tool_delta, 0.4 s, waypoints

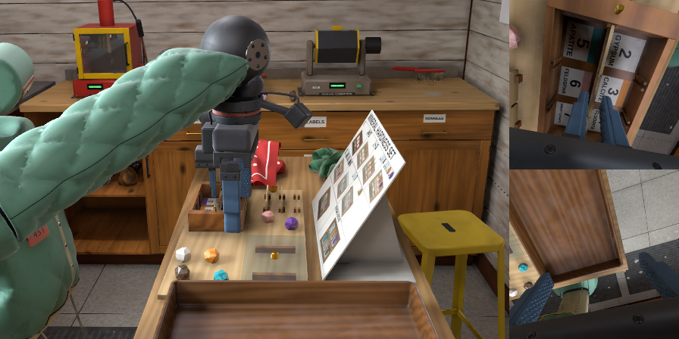R -26 313 735, 0 100 0, -10 0 -100, 110. L -98 556 1390, 0 100 0, -100 0 4, 16. Camera 628, 0 34 94, 100 1 0

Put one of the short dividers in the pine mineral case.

R500501500500500500500 L472441462500500500506
